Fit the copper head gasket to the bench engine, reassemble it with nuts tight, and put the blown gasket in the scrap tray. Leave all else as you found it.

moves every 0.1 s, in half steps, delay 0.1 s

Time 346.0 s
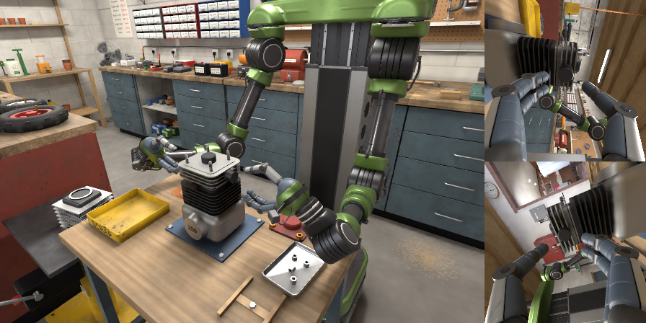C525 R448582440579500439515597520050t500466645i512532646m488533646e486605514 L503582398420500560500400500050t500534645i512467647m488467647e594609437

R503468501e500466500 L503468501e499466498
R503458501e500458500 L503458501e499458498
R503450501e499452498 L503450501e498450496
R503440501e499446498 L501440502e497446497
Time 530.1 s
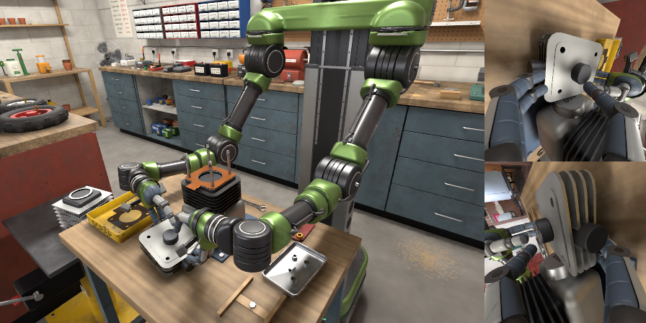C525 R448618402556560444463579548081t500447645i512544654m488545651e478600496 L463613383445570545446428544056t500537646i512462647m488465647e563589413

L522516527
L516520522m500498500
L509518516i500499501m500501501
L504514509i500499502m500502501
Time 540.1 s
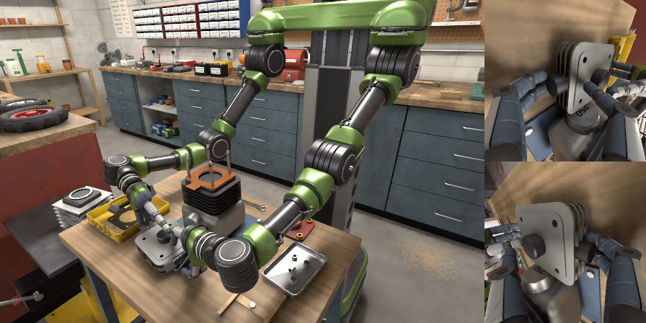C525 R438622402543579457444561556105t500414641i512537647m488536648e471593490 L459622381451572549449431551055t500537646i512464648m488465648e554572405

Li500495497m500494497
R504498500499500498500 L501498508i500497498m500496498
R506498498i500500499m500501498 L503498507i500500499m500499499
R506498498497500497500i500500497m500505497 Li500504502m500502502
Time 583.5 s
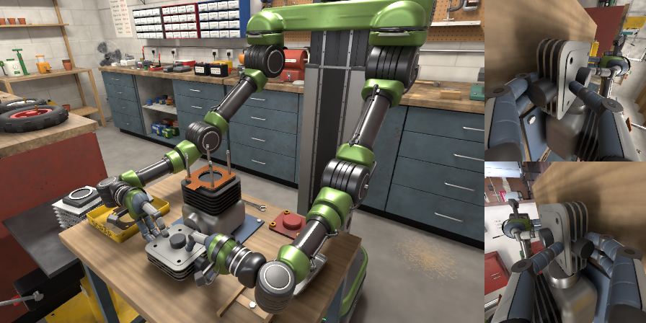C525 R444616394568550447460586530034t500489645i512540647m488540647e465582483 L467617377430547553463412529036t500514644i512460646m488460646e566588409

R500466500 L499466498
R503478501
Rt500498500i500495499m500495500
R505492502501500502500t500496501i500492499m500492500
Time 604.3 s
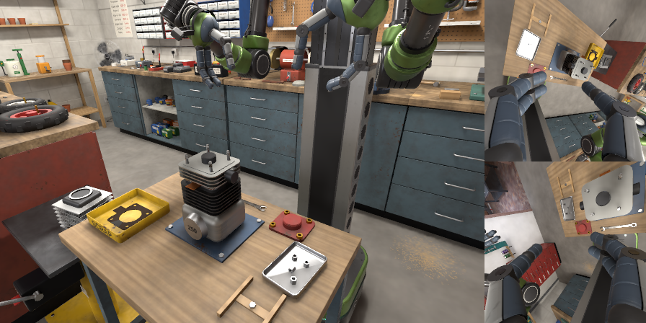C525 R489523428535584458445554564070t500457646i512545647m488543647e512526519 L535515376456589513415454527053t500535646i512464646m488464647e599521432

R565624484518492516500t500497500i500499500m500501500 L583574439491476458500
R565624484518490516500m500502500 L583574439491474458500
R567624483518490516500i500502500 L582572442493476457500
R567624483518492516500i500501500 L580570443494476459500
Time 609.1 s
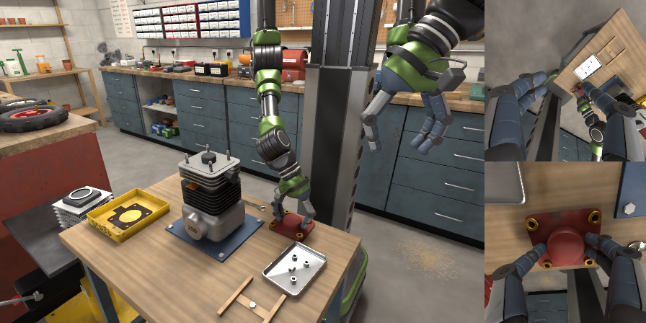C525 R534625416500600500421500561056t500463646i512536647m488536646e522523500 L564540355500600500400500502053t500535646i512464646m488464647e602521430

Rt500501500i500495500m500495500
Rt500502500i500499500m500499500
Rt500505499i500497499m500497499
hold
Rt500506499
Ri500496500m500497500
hold
hold
Rt500508498i500494499m500494499
Rt500513497i500490498m500490498
Rt500514497i500489498m500489498
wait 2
R499488503
R499478503
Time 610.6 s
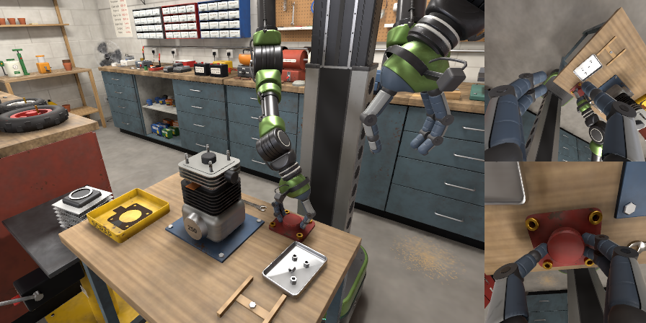C525 R534625416500600500421500561049t500467645i512533647m488533646e522523500 L564540355500600500400500502053t500535646i512464646m488464647e602521430

R499466503
R499458503
R499448503
R496434502
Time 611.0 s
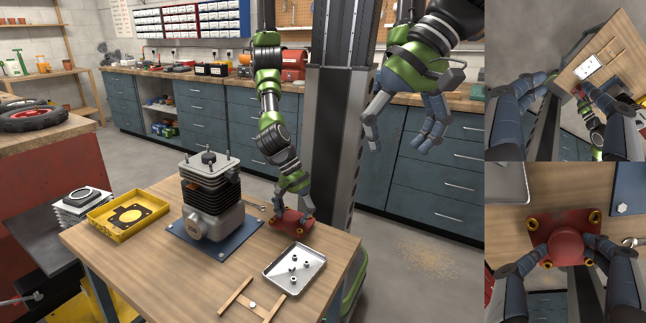C525 R534620416500600500421500561049t500467645i512533647m488533646e522524503 L564540355500600500400500502053t500535646i512464646m488464647e602521430

R493420503
R488408503
R486400504
R486396504
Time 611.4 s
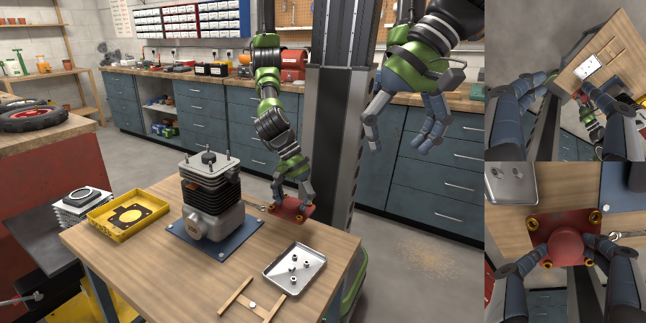C525 R533608416500600500421500561049t500467645i512533647m488533646e522525509 L564540355500600500400500502053t500535646i512464646m488464647e602521430

R486394504
R486394504
R486394504
R486394504
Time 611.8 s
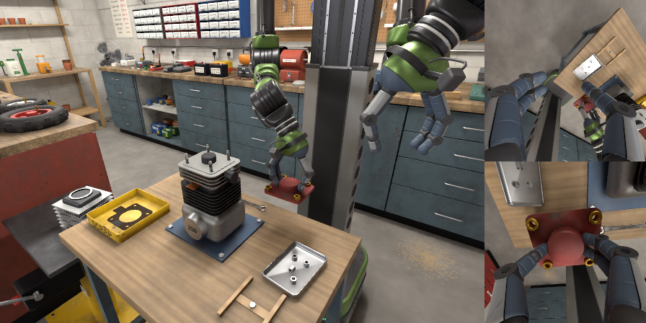C525 R530591416500600500421500561049t500467645i512533647m488533646e522526513 L564540355500600500400500502053t500535646i512464646m488464647e602521430

R486392504
R484394504
R480394504
R476396504
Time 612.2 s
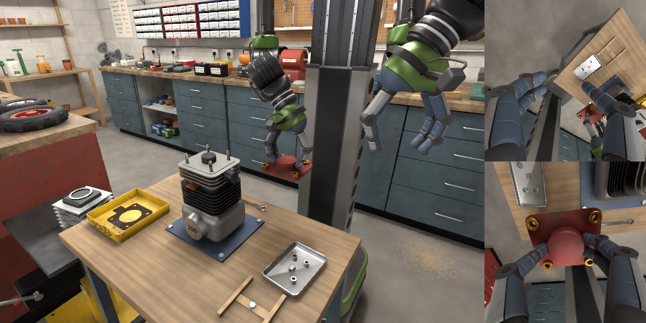C525 R528574417500600500421500561049t500467645i512533647m488533646e521526514 L564540355500600500400500502053t500535646i512464646m488464647e602521430

R465400504
R453408507
R436424507
R421440507
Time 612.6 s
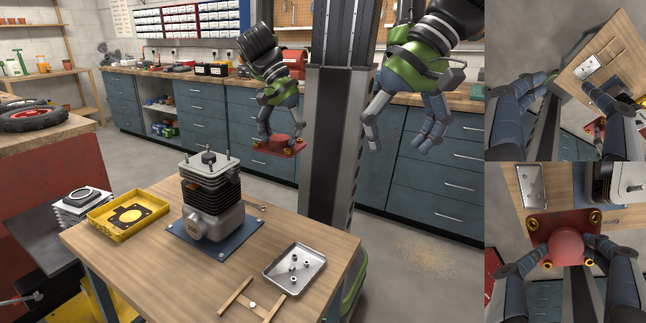C525 R522558417500600500421500561049t500467645i512533647m488533646e520526511 L564540355500600500400500502053t500535646i512464646m488464647e602521430

R408462508
R400480509500502500500
R396492511
R396498511
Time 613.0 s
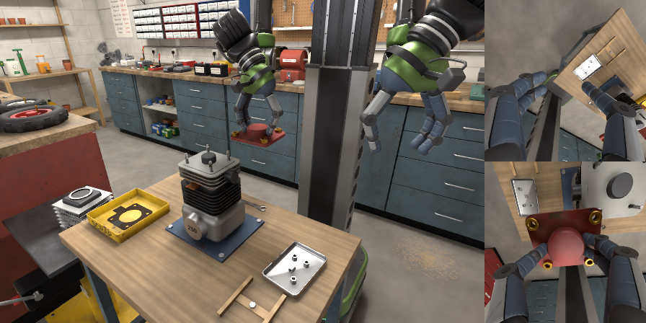C525 R507553418500600500421500561049t500467645i512533647m488533646e517525508 L563540355500600500400500502053t500535646i512464646m488464647e602521430

R396498511
R395496509
R397496508
R404500508
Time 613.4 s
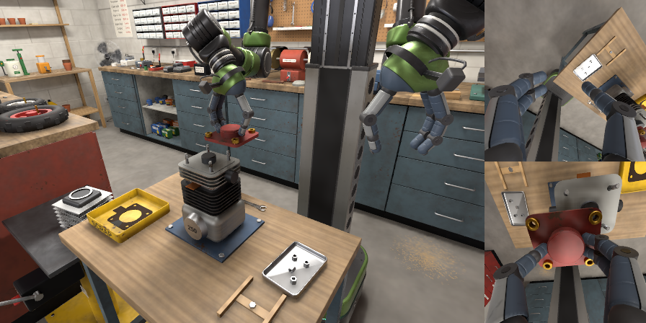C525 R490553419500600500421500562049t500467645i512533647m488533646e512524505 L563540355500600500400500502053t500535646i512464646m488464647e602521430

R421512507
R440524508
R464534507
R483536505
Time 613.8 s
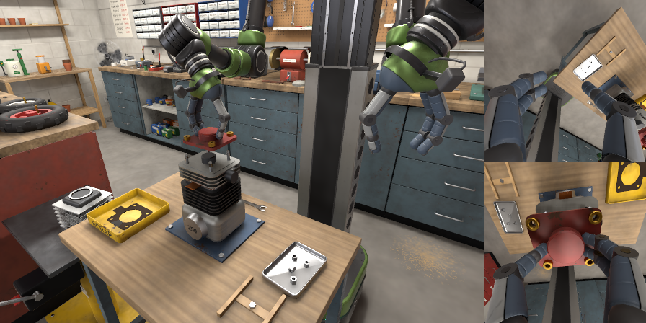C525 R477555419500600500421500562049t500467645i512533647m488533646e506522502 L563540355500600500400500502053t500535646i512464646m488464647e602521431

hold
R501512502
hold
hold
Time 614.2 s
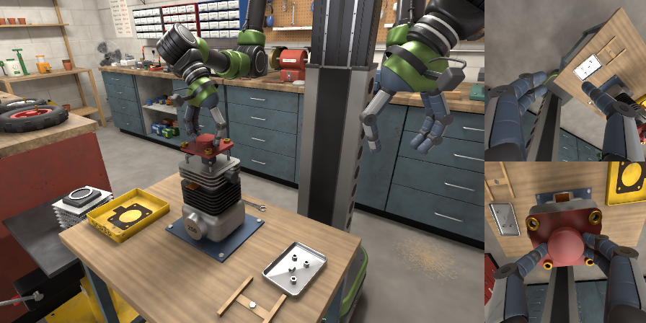C525 R476559419500600500421500562049t500467645i512533647m488533646e506522503 L563540355500600500400500502053t500535646i512464646m488464647e602521431

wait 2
R501504502501500502500
R501512502
R501516502
R501514502499500503500
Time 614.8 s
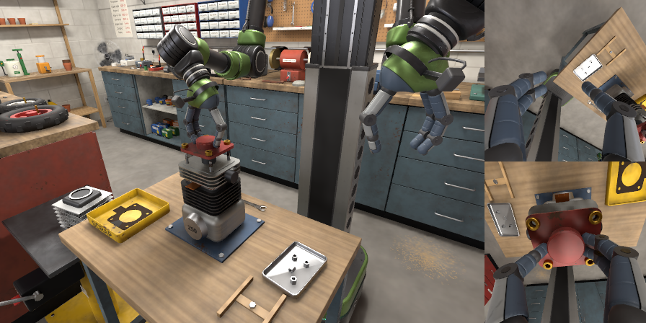C525 R476561419499600500421499562049t500467645i512533647m488533646e506522503 L563540355500600500400500502053t500535646i512464646m488464647e602521431

R501510502
R502508504
R501504502
R501502502
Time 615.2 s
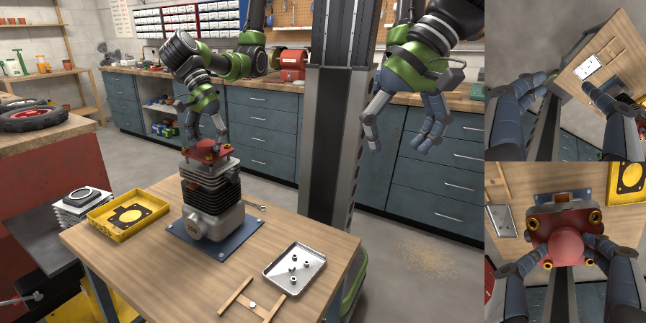C525 R476563419498600500421499562049t500467645i512533647m488533646e507522504 L563540355500600500400500502053t500535646i512464646m488464647e602521431

hold
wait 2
R502498504
R503500503
R503502503
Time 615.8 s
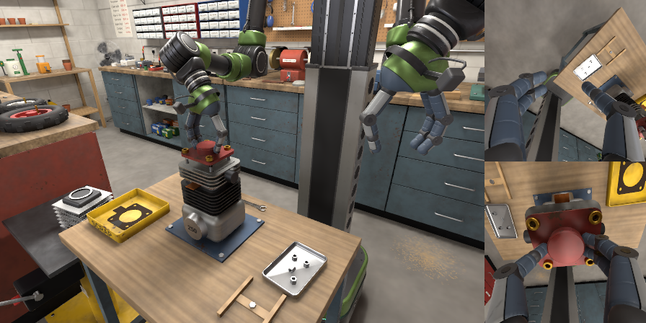C525 R476564419498600500421499562049t500467645i512533647m488533646e507522504 L563540355500600500400500502053t500535646i512464646m488464647e602521431

hold
R500502504
hold
R497500503
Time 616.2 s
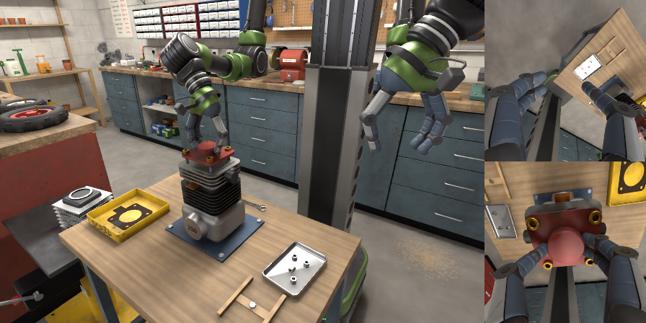C525 R476565419498600500421499562049t500467645i512533647m488533646e507522504 L563540355500600500400500502053t500535646i512464646m488464647e602521431

R496498502
R498498501
R500498500
R503498501
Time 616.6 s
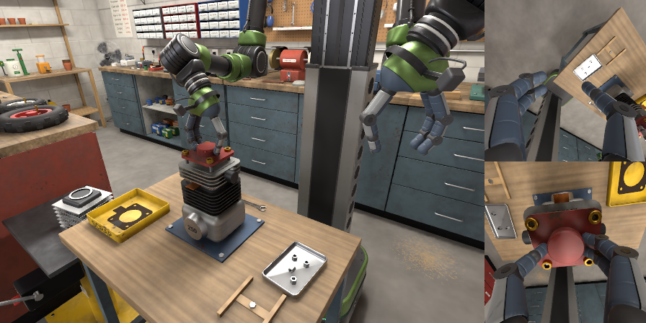C525 R476565419498600500421499562049t500467645i512533647m488533646e507522504 L563540355500600500400500502053t500535646i512464646m488464647e602521431

R503500503
R503506503
R502512504
R499516503
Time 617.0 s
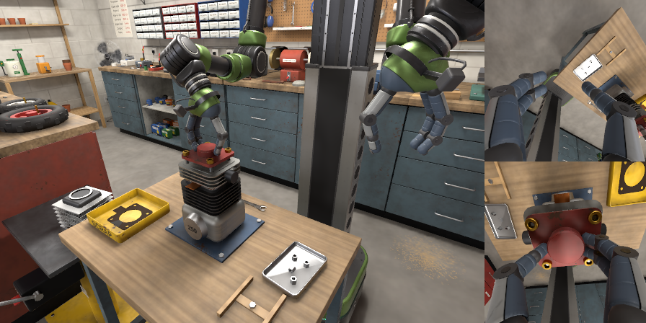C525 R476566419498600500421499562049t500467645i512533647m488533646e507522504 L563540355500600500400500502053t500535646i512464646m488464647e602521431

R499516503
R499514503
R501512502
hold
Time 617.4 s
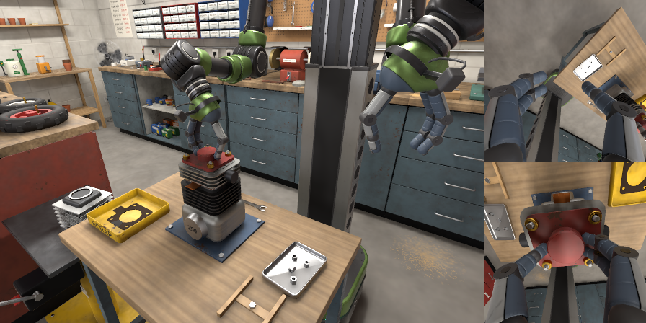C525 R476569419498600500421499562049t500467645i512533647m488533646e507523504 L563540355500600500400500502053t500535646i512464646m488464647e602521431

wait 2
R502502504t500510498i500491498m500492498
Rt500503500i500497500m500497500
Rt500499500i500501500m500501500
Rt500498500i500502500m500502500
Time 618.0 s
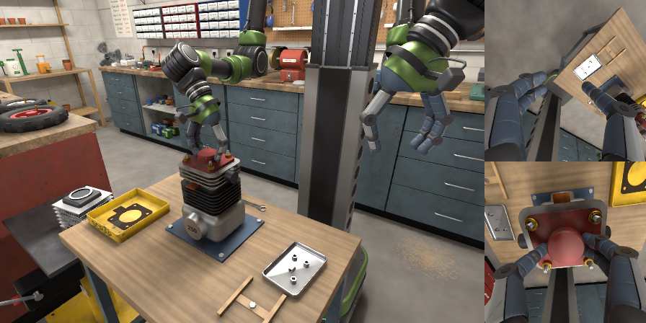C525 R476570419498600500421499562050t500466645i512533647m488533646e507523504 L563540355500600500400500502053t500535646i512464646m488464647e602521431

Rt500497500i500503500m500503500
Rt500496500i500504500m500504500
Rt500490500i500508500m500508500
Rt500490500
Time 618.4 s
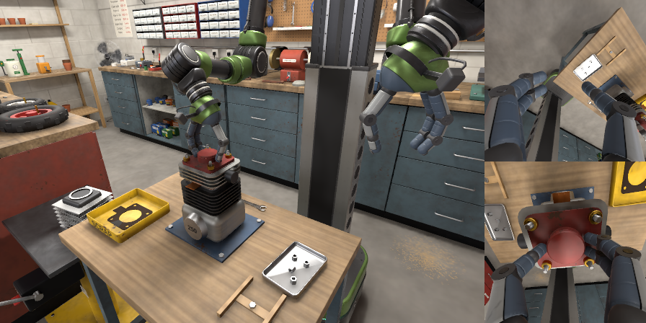C525 R476570419498600500421499562058t500462645i512537647m488537647e507523504 L563540355500600500400500502053t500535646i512464646m488464647e602521430

Rt500491500
Rt500497500
R499494503t500501500
R499476503
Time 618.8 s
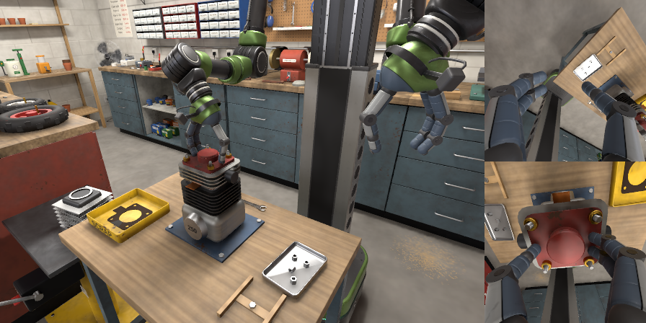C525 R476570419498600500421499562072t500453645i512543647m488542646e507523504 L563540355500600500400500502053t500535646i512464646m488464647e602521430

R499452503t500502500
R501438502
R501434502
R501454502
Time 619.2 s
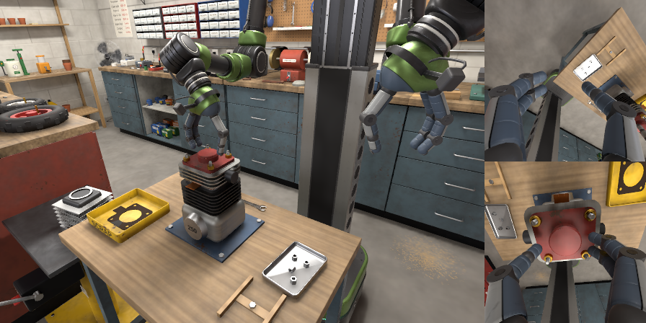C525 R476563419498600500421499562070t500455645i512543647m488543646e507522504 L563540355500600500400500502053t500535646i512464646m488464647e602521430

R501474502
hold
hold
hold
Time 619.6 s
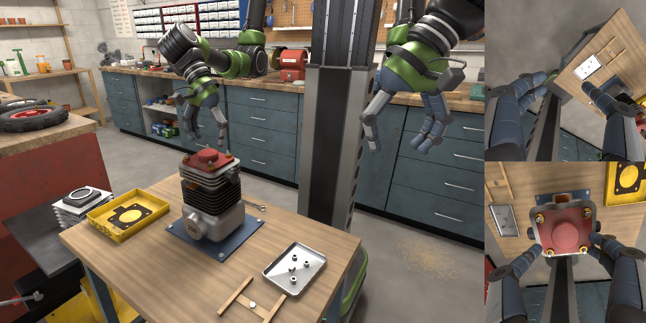C525 R476559419498600500421499562070t500455645i512543647m488543646e506522503 L563540355500600500400500502053t500535646i512464646m488464647e602521430

Lt500505499i500498500m500498500
Lt500514499i500489500m500489500
Lt500521500i500481500m500481500
Lt500523500i500480500m500475500
Lt500524500i500478500m500473499
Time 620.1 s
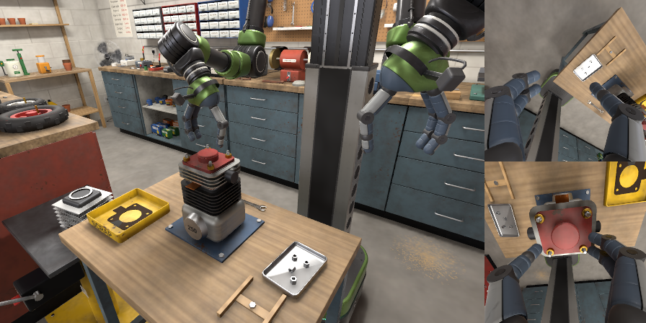C525 R476559419498600500421499562070t500455645i512543647m488543646e506522503 L563540355500600500400500502083t500551646i512451647m488450647e602521430

Lt500517500i500482500m500480499
hold
Lt500505500i500494500
Lt500504500i500496500
L499502503t500498500i500504500m500505501
